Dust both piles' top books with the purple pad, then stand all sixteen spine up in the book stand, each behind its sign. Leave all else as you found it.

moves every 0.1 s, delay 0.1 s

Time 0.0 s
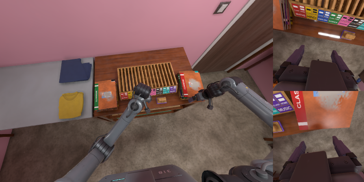C569 R617692303500600500599500514094e641595240 L507670293500600500599500514094e457646225

hold
B497500505
B488500519
B477499537
B468498552
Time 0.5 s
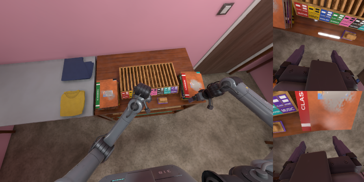C569 R618692303500600500599500514094e641595239 L507670293500600500599500514094e457646227

B463498560
B462497562
B465497557
B471498547
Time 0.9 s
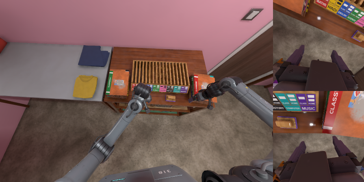C569 R617692303500600500599500514094e641595239 L507670293500600500599500514094e457646228

B481499532
B492500514
hold
hold
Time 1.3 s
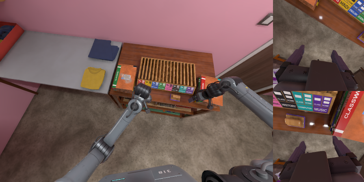C569 R617692303500600500599500514094e641595240 L507670293500600500599500514094e457646225

hold
hold
hold
hold
R486501501504498503500 L490505506505502500460
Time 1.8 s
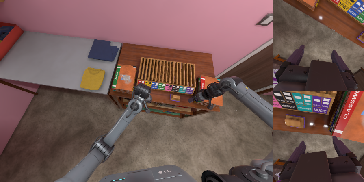C569 R617692303500600500599500514094e641595240 L507670293500600500599500514094e457646225

R470502503508496506500 L480511512511504500460
R456503503511495508500 L471515514514506500460
R450502505513495509500 L468515517516507499500
R450500505516496509500 L467512518517507499500
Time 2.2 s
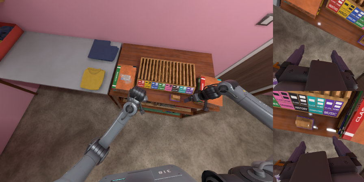C569 R609693304494600508598505518094e642594237 L502674296500599511600499510094e448648221

R453499504517498508500 L465509517517506499460
R461497503518501506500 L463505515517506499462
R469495503518504504500 L462500514517506500500
R478492501518507502500 L460495513518506500500
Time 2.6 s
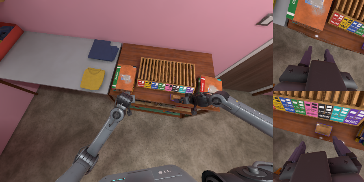C569 R586693306481592534596511524094e644593232 L484679305504592538600496498037e435651210

R485490501517509501500 L458490512518506499500
R493490500516510500500 L457484510517505498500
R500490499515511499500 L455479509517505498500
R505488499514513497500 L455474507516504499500e527501474
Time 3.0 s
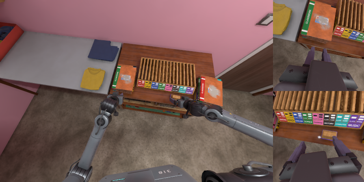C569 R578689306485580558599508514094e645594227 L466674310510579560599497488028e432651193

R507487499514514497500 L455471505514503499500e519500489
R510488499513515497500 L455467503513503499500
R513488499512515497500 L458466500512503499500
R513490498510513497500 L461465499511503499500
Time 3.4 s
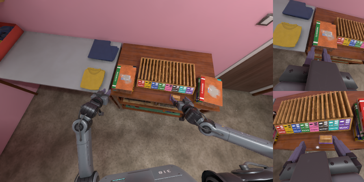C569 R581684305499569572600503498094e643601221 L449663312515565574598498482028e441652187

R511491498508511497500 L462463499510502499500
R506495500505506498500 L464462498509502498500
R502498501502502499500 L466463497508502498500
L474471498506501499500
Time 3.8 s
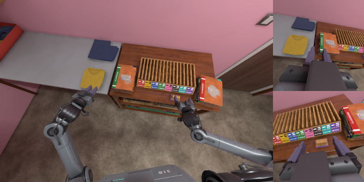C569 R586680304515559579598501480094e638610216 L431647312519552584598500478028e430651191

R500500501 L483480499505501499500
L492490500
hold
hold
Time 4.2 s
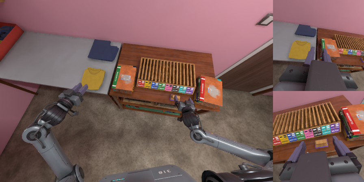C569 R586680304516558580598500480094e638611216 L421635311521544587597500476028e422649192

hold
L500500500
hold
R500502500 L500502500
R500507500e500507502 L500507500e500508500
R500515500e501515503 L500515500e499516501
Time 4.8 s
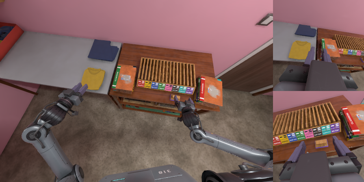C569 R586680304516558580598500480094e638611216 L421636311521544587597500476028e422649192

R500521500e500521501 L500521500e500521500
R500526500e498524499 L500526500e504522497
R500525499e498524499 L500526500e504521498
R500520500e500521500 L500521500e501520500
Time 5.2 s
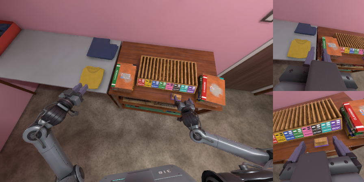C569 R586681304517558580598500480094e637611216 L421637311522544587597500476028e423650192

R500519500e500520501 L500519500e499520500
R500521500e500520501 L500520500e499520500
R500520500e500520500 L500520500e499520500
R500518500e500519500 L500518500e499520501
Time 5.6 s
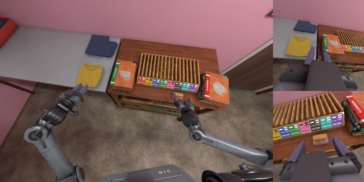C569 R586682304516558580598500480094e637613216 L421637311522544587597500476028e423651191

R500514500e502517501 L500514500e496519504
R500507500e502510501 L500507500e496512503
Re500503501
hold
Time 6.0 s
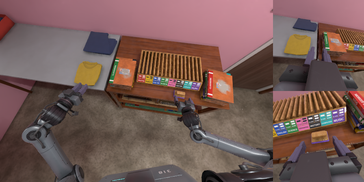C569 R586680304516558580598500480094e638610216 L421635311521544587597500476028e422649192

hold
hold
R503506510
R505513519 L500500500
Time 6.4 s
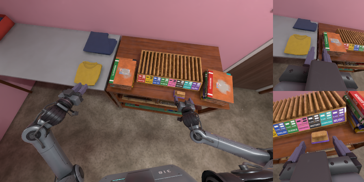C569 R586680304516558580598500480094e638610216 L421635311522544587597500476028e422649192

R506516525
R505517525
R505515522
R504512518
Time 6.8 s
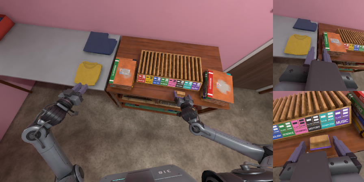C569 R588686314517558580598500480094e636614219 L421635311521544587597500476028e422649192

R503506510
R501502503
hold
hold
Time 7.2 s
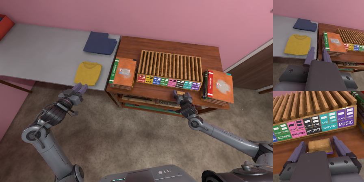C569 R590690319517558580598500480094e634616221 L421635311521544587597500476028e422649192

R499500500500500500460
R499500500500500500460
R500500500500500500460
R500500500500500500460
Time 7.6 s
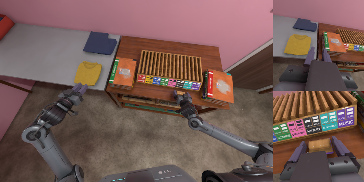C569 R589690319516558580598500480083e634616221 L421635311522544587597500476028e422649192

R500500500500500500460
R500500500500500500490
R500499500500500500490
R500494500500500500490
R498487500
